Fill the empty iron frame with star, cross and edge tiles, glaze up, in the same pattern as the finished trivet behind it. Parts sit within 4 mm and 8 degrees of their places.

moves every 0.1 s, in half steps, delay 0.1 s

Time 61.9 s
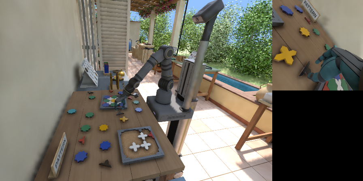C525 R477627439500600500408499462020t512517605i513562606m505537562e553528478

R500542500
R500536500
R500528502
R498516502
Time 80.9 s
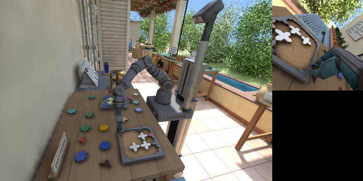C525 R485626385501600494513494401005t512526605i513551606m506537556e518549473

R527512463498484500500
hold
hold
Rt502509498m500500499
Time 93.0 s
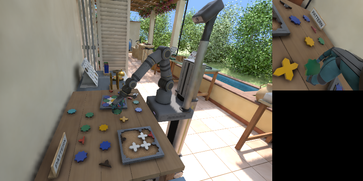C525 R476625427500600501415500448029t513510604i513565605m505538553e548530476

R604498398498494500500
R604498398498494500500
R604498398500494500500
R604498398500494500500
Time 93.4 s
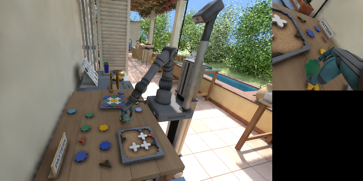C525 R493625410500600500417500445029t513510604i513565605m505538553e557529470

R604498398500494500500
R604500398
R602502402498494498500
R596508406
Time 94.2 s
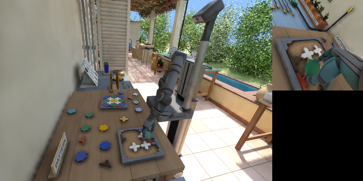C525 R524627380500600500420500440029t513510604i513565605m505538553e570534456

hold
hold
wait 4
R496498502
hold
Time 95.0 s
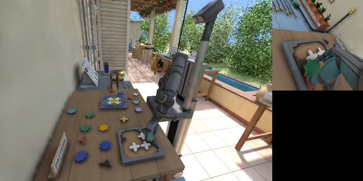C525 R526628378500600500420500440029t513510604i513565605m505538553e571535454

hold
hold
R496502500500502500500
R496504500
R496508500500504500500
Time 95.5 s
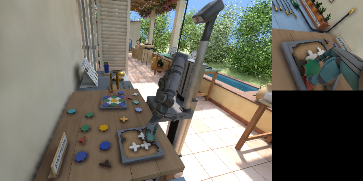C525 R526628378500600500420500440029t513510604i513565605m505538553e571535454

R498510502
R498512502
R498510502
hold
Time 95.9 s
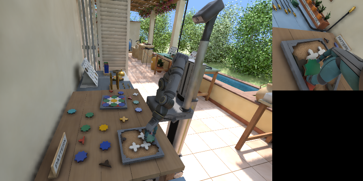C525 R526630377500600500419500441029t513510604i513565605m505538553e572536453

hold
hold
Rt501506500i500493499
Rt500502500i500498500
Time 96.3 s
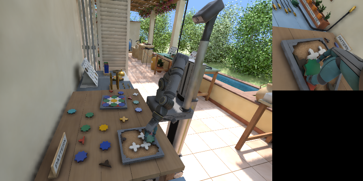C525 R526630377500600500419500441029t513510604i513565605m505538553e572536452

Rt500499500i500501500
Rt500499500
Rt500498500i500502500
Rt500498500i500502500
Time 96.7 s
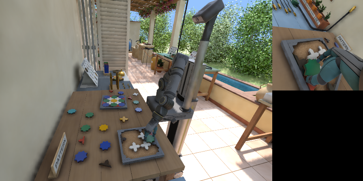C525 R526630377500600500419500441031t513508604i513567605m505538553e572536452

Rt500496500i500506500m500500501
Rt500498500m500499505
Rm500498506
Rm500499506
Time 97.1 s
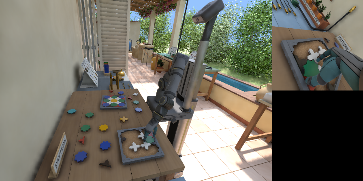C525 R526630377500600500419500441037t513505604i513572605m505537555e572536452

Rt500501500m500500505
R498488502
R498474502
R498458502m500500501
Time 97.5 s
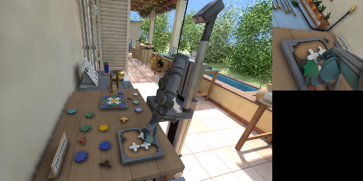C525 R526629377500600500419500441036t513506604i513573605m505536561e572536453

R498448502
R498452502
R500462502
R500478500
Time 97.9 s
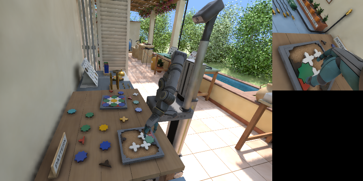C525 R526622378500600500419500442036t513506604i513573605m505536562e570534457

hold
hold
R498498502
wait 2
B500503500
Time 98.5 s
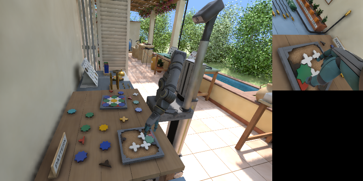C525 R526620377500600500419500441036t513506604i513573605m505536562e570533458

B500514500
B500529501
B500543501
B500554502
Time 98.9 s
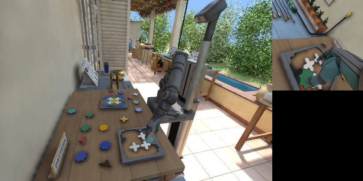C525 R528620370500600500419500441036t513506604i513573605m505536562e571533453

B500561502
B500563502
B500560502
B500554502
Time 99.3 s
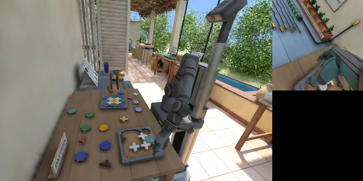C525 R534620346500600500419500441036t513506604i513573605m505536562e577533430

B500544502
B500530501
B500514500
hold
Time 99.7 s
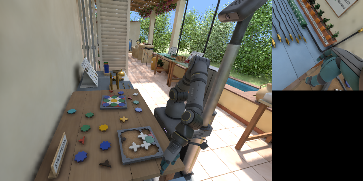C525 R539620330500600500420500441036t513506604i513573605m505536562e582533413

hold
hold
hold
R487500518500506500500t500505500i500495500
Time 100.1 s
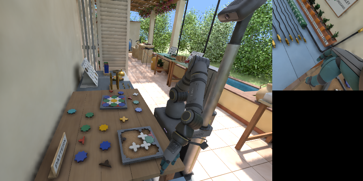C525 R539620330500600500420500441036t513506604i513573605m505536562e582533412

R475502539500512500500
R456502565500520500500t500505500i500495500
R441506584500526500500
R429506600500530500500t500507500i500493500m500500498
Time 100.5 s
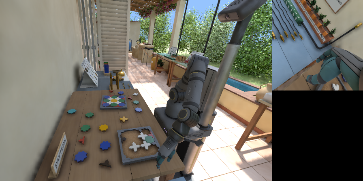C525 R534620337500600500416500446029t513511604i513568605m505536562e582532414

R423506610500530500500t499500500i500499500m500500501
R420506614500530500500t500504500i500495500m500501500
R418506615500528500500t500498500i500503500m500500501
R420504616500524500500i500502500
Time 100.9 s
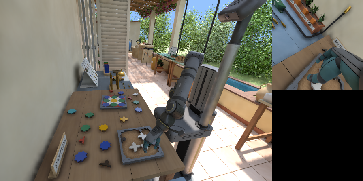C525 R522621354500600500408500462023t513514604i513564605m505537562e578529421

R422504618502522500500
R424504620502520500500
R426504622502518500500
R430504622500516500500
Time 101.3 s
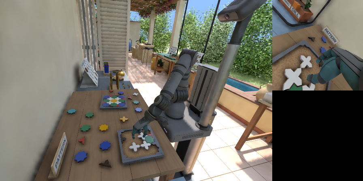C525 R509622373500600500404500474026t513512604i513566605m505536562e574527430

R432502624500516500500
R438502626500516500500
R442502626500514500500e486502566
R450502630502512500500
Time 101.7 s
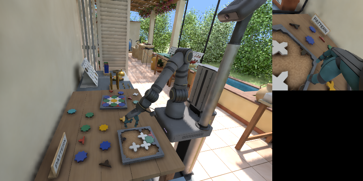C525 R498623394500600499402500482026t513512604i513566605m505536562e570527440

R454502633502512500500
R462504635502512500500
R468502635500512500500e512514572
R476502637500512500500e518518579
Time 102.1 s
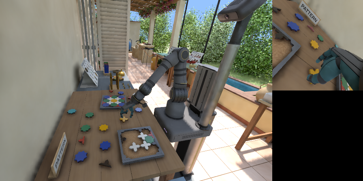C525 R491623415500600500401500489026t513512604i513566605m505536562e569527451

R484502640500512500500e523522583
R492502640502512500500e532526579
R498504638502514500500e540530575
R504504638502514500500
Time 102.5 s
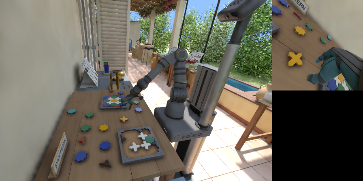C525 R488623438500600500400500495026t513512604i513566605m505536562e573531465

R510504638500514500500
R518502639500514500500
R524502637500514500500
R530502635502516500500e567544548
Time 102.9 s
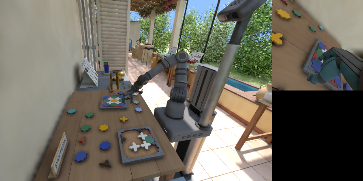C525 R490624461500600499400500503026t513512604i513566605m505536562e581537477

R534504635502518500500e565544540
R536504633502520500500e561542530
R540504633500522498500e555540520
R540502631500524498500e550536514
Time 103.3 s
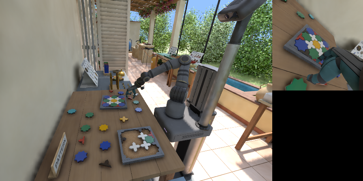C525 R496625483499600500401499513026t513512604i513566605m505536562e592545484

R542500631500526500500e542530509
R540504625502528500500e532522507
R536506617502530500500e520516505
R529508599502528498500
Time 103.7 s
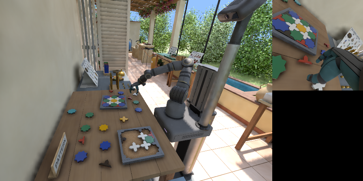C525 R503625505499600499404500528026t513512604i513566605m505536562e600550486

R522508577502522498500
R511504546502514500500
R505502522
R500500508500502500500
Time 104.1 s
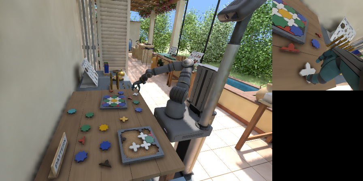C525 R506626517500600500408500539026t513512604i513566605m505536562e601552487

hold
hold
R498500498
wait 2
R498500496
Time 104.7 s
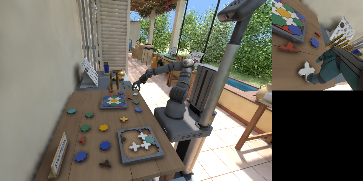C525 R506626518500600500408500539026t513512604i513566605m505536562e601552487

R500500494
hold
hold
R498500500
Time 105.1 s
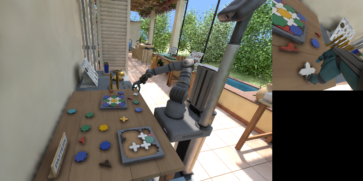C525 R506626517500600500408500539026t513512604i513566605m505536562e601552487

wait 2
R498514502
R498528504
R496540504
R496544502
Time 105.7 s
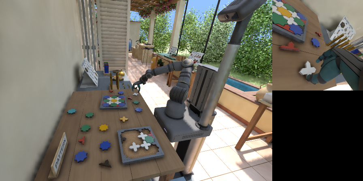C525 R506628517500600500408500539026t513512604i513566605m505536562e601552487

R498538500
R498528498
R498516498
hold
